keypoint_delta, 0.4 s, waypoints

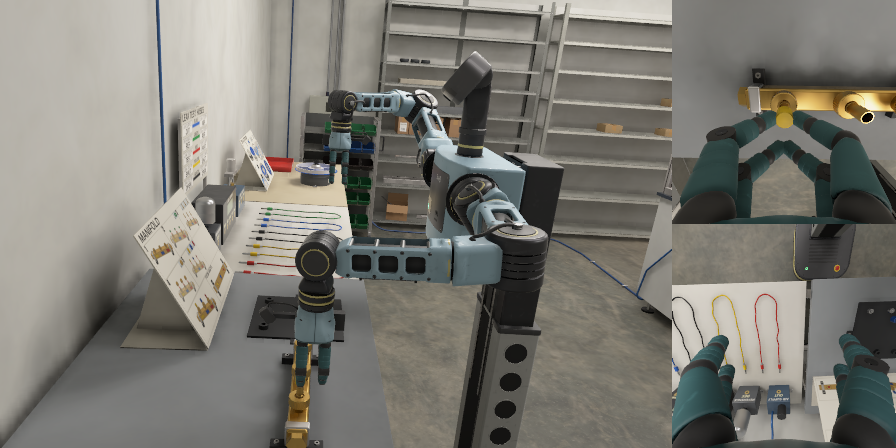R 28 339 1576, 0 100 0, 0 0 -100, 112, tips 19 -66 131, 19 66 131, -19 66 131, -19 -66 131. L -7 520 779, 0 100 0, -3 0 100, 12, tips 19 14 130, 19 -13 130, -19 -5 130, -19 5 130. Base. Camera 639, 2 30 95, 100 -7 0

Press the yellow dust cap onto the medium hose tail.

R500500500 L500513501500501488500501511t500482492i500530482m500527481r500473481 B500500500
